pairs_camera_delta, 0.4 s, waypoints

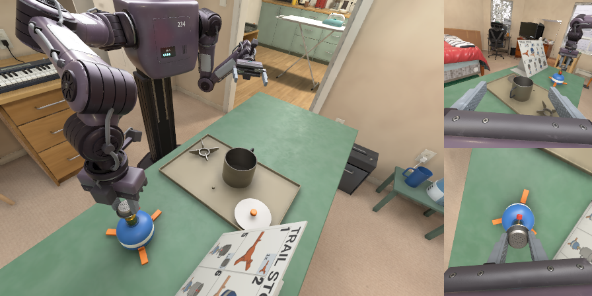R -221 133 458, -9 73 67, 98 17 -6, 34. L 115 -267 793, 1 77 -64, -99 -9 -12, 110. Base. Camera 575, 9 -73 -67

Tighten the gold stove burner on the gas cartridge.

R: position x=+1 y=-5 z=-7 rotation rx=+0.2 ry=+0.1 rz=-0.2 grip=-34 | L: position x=+0 y=+1 z=-1 | base forward=+0 left=+0 turn_left=+0.0
